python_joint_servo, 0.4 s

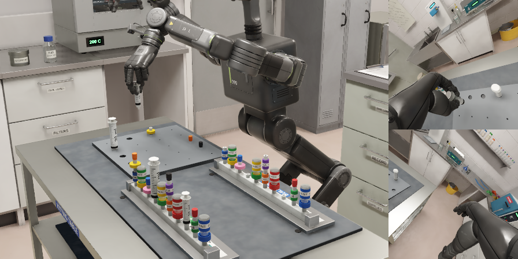R joints 149 65 -79 89 -84 115 -154, 370 -396 1272, 0 0 -100, 100 0 0, 96, tips 15 -12 123, 21 106 124, 4 106 125, -13 107 122, -28 104 102. L joints 118 28 -85 85 70 -100 76, 587 147 1092, 1 0 -100, -91 -42 -1, 6, tips 15 -36 125, 24 -55 126, 6 -59 125, -10 -41 57, -22 -41 51. Torso joints 214. Base. Camera 1241 1654 1534, -46 -82 -33, -87 50 -2
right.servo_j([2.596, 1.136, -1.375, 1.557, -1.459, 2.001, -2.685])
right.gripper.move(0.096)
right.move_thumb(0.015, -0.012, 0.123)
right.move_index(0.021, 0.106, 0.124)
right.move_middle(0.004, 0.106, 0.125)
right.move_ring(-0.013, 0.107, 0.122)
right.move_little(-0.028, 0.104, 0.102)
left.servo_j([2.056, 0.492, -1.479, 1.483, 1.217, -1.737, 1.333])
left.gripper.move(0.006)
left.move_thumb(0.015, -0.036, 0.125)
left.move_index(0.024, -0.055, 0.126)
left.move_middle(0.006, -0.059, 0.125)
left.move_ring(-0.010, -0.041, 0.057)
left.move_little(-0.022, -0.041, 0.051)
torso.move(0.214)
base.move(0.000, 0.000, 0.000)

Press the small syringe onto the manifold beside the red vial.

right.servo_j([2.597, 1.136, -1.375, 1.555, -1.460, 2.002, -2.688])
left.servo_j([2.078, 0.788, -1.450, 1.660, 1.254, -1.716, 1.175])
left.gripper.move(0.000)
left.move_thumb(0.017, -0.052, 0.119)
left.move_index(0.022, -0.045, 0.122)
left.move_middle(0.006, -0.052, 0.122)
left.move_ring(-0.010, -0.042, 0.056)
left.move_little(-0.021, -0.041, 0.052)
